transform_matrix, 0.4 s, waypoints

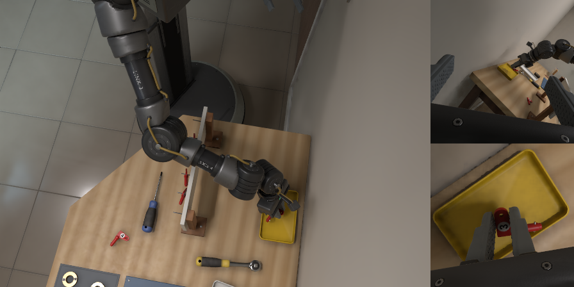R 665 -326 59, 41 -4 -91, 12 -99 10, 18. L 302 189 225, 83 -56 1, -52 -75 40, 110. Camera 651 -637 1325, -21 27 -94, 79 62 0
right matrix: 0.905 0.122 0.409 0.665 0.151 -0.988 -0.040 -0.326 0.399 0.098 -0.912 0.059; gripper: 0.018
left matrix: 0.216 -0.520 0.826 0.302 0.339 -0.754 -0.563 0.189 0.916 0.401 0.013 0.225; gripper: 0.110

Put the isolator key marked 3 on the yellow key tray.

right matrix: 0.904 0.121 0.411 0.665 0.151 -0.988 -0.040 -0.325 0.401 0.098 -0.911 0.027; gripper: 0.000
left matrix: 0.215 -0.519 0.828 0.302 0.339 -0.755 -0.561 0.189 0.916 0.401 0.013 0.225
